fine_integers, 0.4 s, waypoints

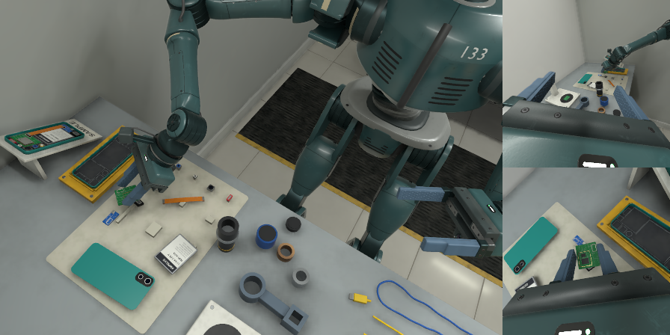R 543 -405 58, 55 -38 -74, -57 -82 -1, 39. L 402 103 277, 49 -87 -7, -83 -44 -36, 110. Base. Camera 808 -13 773, -54 -24 -81, -53 84 11
54343,-40543,5850,26279,-8296,10111,3930,40247,10251,27670,15229,-13144,17648,11000,0,0,0

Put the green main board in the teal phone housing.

53708,-46682,5893,22763,-13381,8774,3685,40244,10252,27667,15226,-13146,17646,11000,-11,-17,0
